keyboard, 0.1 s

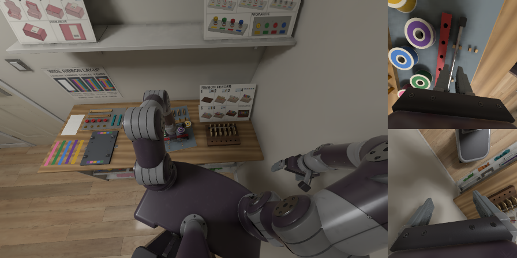R 418 606 130, 0 100 0, -93 0 36, 94. L -146 859 428, 0 100 0, 22 0 -97, 20. Base. Head 21 59. Camera 913, 0 86 51, 100 0 0

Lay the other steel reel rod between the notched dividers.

L> f10 s1
